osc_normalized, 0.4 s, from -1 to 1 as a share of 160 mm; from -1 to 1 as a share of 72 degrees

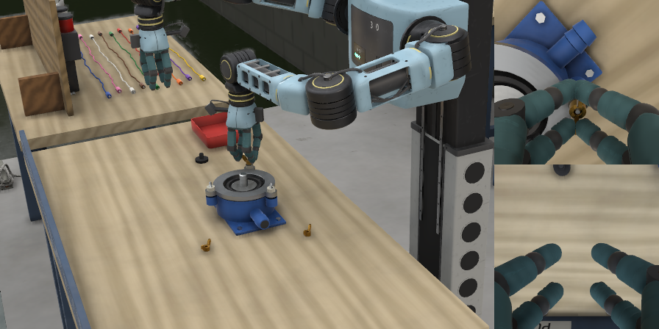R 569 -252 252, 0 0 -100, 0 100 0, 22, tips 19 -19 131, 19 19 131, -19 19 131, -19 -19 131. L 428 -40 105, -1 -1 -100, -67 -74 1, 0, tips 19 3 129, 19 -6 130, -19 -7 130, -19 6 130. Base. Camera 1001 1622 907, -30 -86 -42, -93 35 -6

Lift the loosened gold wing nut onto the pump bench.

[0.000, 0.000, 0.000, 0.000, 0.000, 0.000, 0.60, 0.000, 0.000, 0.000, 0.000, 0.000, 0.000, 0.000, 0.000, 0.000, 0.000, 0.000, 0.000, 0.003, 0.035, 0.000, 0.001, 0.000, 0.697, 1.00, 0.000, 0.000, 0.000, 0.000, 0.000, 0.007, 0.000, 0.003, 0.006, 0.000, 0.000, 0.000, 0.000, 0.000, 0.000]
